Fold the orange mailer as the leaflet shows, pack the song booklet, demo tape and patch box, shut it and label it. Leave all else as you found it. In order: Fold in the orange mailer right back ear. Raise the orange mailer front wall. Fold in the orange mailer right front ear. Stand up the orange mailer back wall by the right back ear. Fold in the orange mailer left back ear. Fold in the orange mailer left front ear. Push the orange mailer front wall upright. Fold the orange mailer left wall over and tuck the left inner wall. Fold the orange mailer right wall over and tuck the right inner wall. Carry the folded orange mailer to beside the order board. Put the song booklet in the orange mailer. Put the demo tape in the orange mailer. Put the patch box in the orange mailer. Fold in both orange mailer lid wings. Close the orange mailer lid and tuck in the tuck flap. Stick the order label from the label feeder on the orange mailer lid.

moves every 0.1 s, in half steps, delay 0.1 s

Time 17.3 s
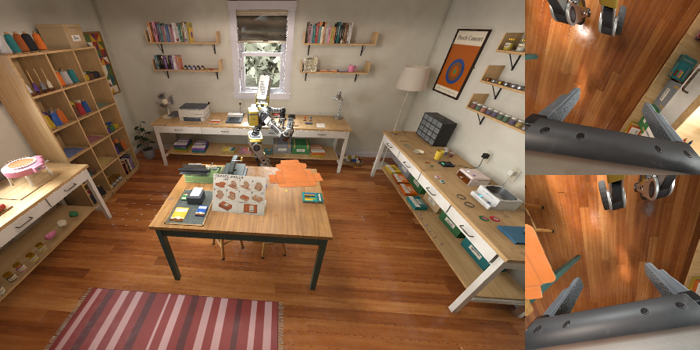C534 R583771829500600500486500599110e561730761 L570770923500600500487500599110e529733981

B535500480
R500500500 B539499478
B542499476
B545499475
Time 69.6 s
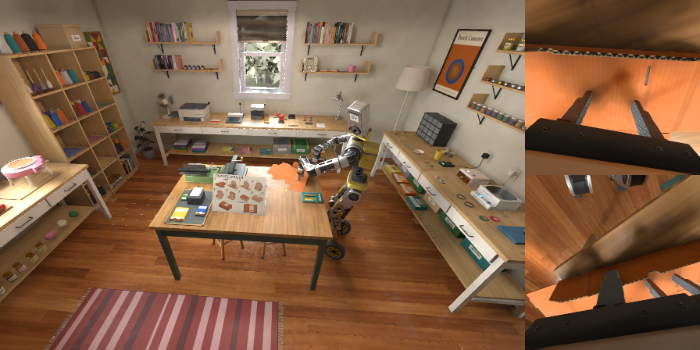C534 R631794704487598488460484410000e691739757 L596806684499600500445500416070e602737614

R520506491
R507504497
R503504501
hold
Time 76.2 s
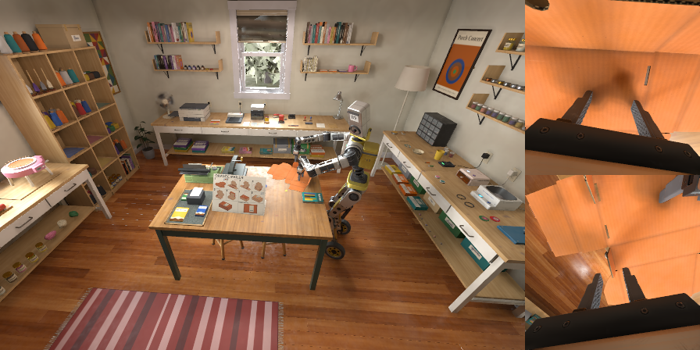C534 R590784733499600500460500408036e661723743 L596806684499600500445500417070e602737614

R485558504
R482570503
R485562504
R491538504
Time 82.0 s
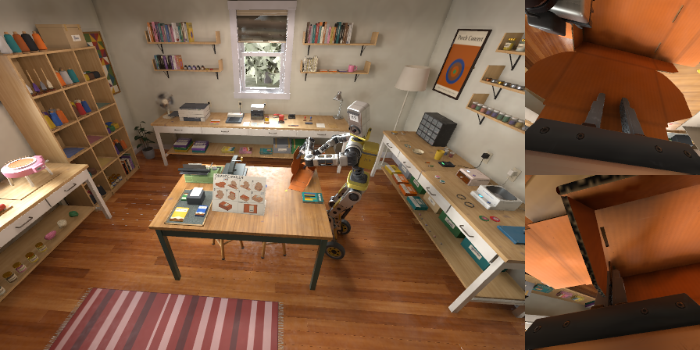C534 R610801725454587520460500408002e690737758 L585759705457588520458500409028e597719624

L455508522501500502494
L476504510
L488502503500500500494
R503518501 L493502503
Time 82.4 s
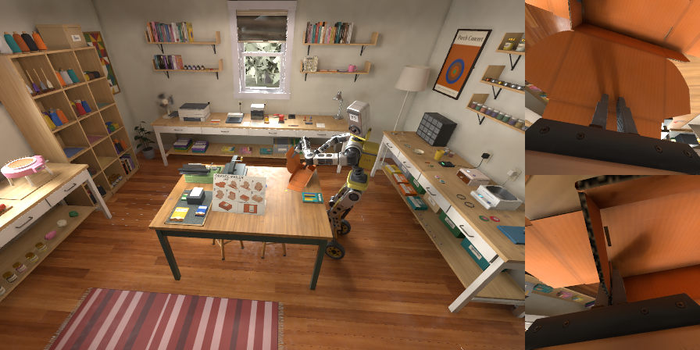C534 R610801725455587520460500408002e690737758 L576760710457588519458500409016e598718628

L496504502500500500497
hold
L498504501500500500497
hold
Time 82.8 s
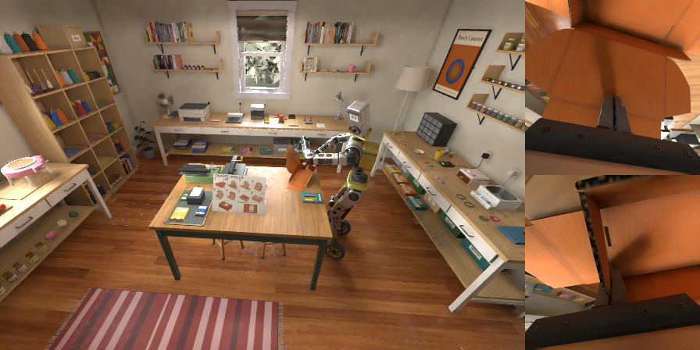C534 R610801725455587520460500408002e690737758 L575760710457588520458500409003e598718628

L502504495502500499500
L530506468507502491500e485510454
L556510437511504484500e479522420
L555516415514504481500e480526398
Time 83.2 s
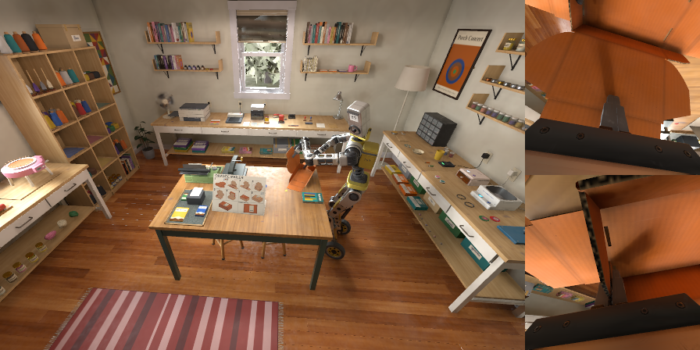C534 R610801725454587520460500408002e690737758 L578760708460589522457503410000e597719624

L538522407515506478500
L507526405514506477500
L481528406513506479500
L466530406513506479500
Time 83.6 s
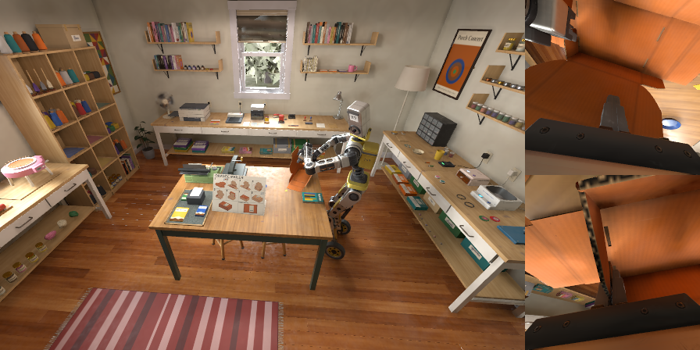C534 R610801725454587520460500408002e690737758 L586764688474591533456519412000e594724599

L462530407513506479500
L461530408514504481500
L459534411514504481500
L453546422514506481500
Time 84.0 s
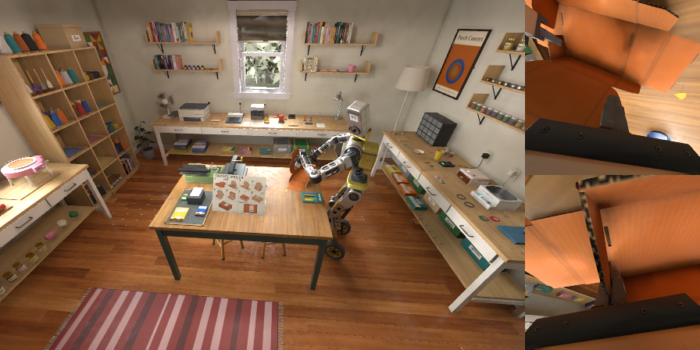C534 R610801725454587520460500408002e690737758 L578770668488590543456534417000e599726574

L448560440514506481500
L443572464513506479500
L440578491514504481500
L442572527514504481500
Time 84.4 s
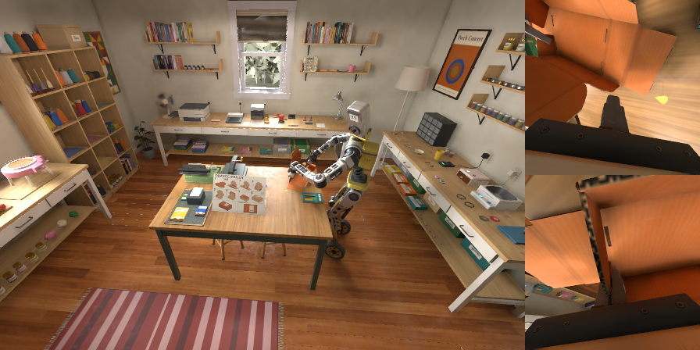C534 R610801725454587520460500408002e690737758 L568782654503585552459549423000e604728565

L452560555512506482500
L487550577514506481500e486532600
L525544583514506483500e499530579
L547530543508500494500e510522509
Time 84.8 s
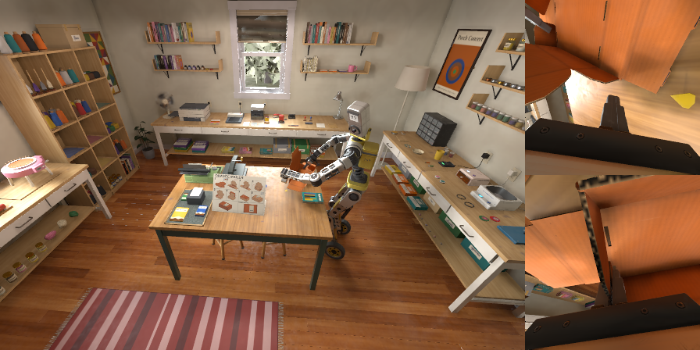C534 R610801725455587520460500408002e690737758 L559796664518577561465563431000e602737584

L559514494502494504500
L567504478498492512500
L573502493497490514500
L571502518497490514500
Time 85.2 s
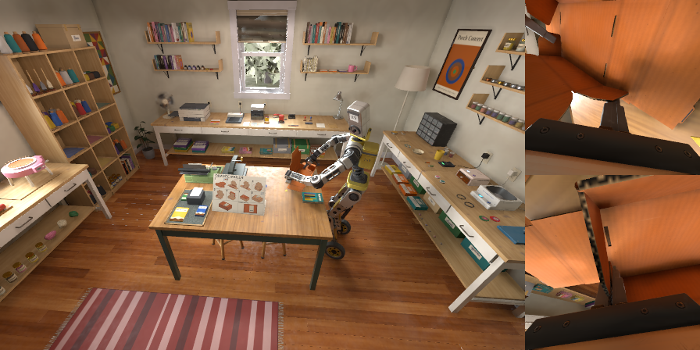C534 R610801725454587520460500408002e690737758 L571799667515575564466565432000e605739577

L561502537497492514500
L545504555496492517500
L530504565492490521500
L509502577491488524500
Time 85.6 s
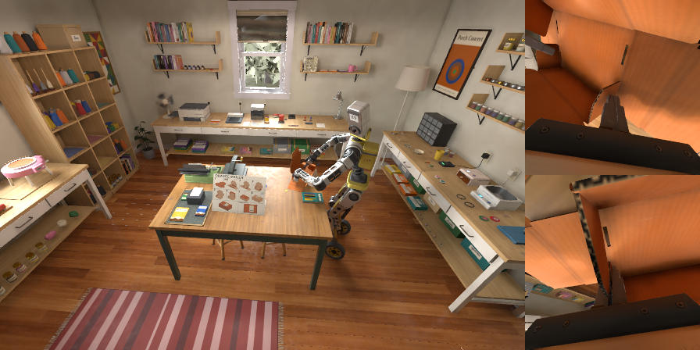C534 R610801725455587520460500408003e690737758 L583800674501578563463558428000e607740574

L487502571492490523500
L483500547496494515500
hold
hold
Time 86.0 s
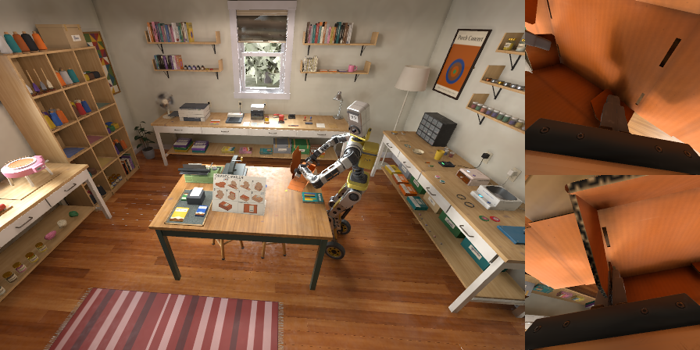C534 R610802725455587520460500408002e690737758 L584800687485580558460549422000e606744586

hold
hold
L499500498
L508484483
L520466465
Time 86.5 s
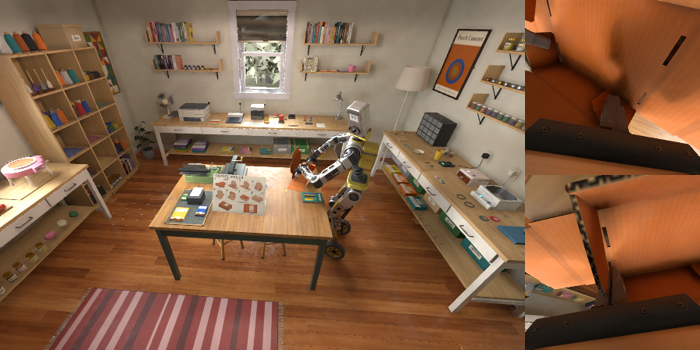C534 R610802725455587520460500408002e690737758 L583800687485580558460548422000e606744586

L520454456
L516452456
L510454458
L506456463
